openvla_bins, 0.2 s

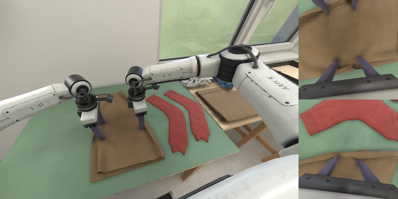R -49 109 559, 0 73 69, 28 66 -70, 79. L -229 146 522, 0 73 68, 28 65 -71, 79. Base. Head -20 43. Camera 480, 0 -73 -68

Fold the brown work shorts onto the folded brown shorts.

128 129 129 128 128 128 158 128 130 130 128 128 128 158 128 128 128 128 128
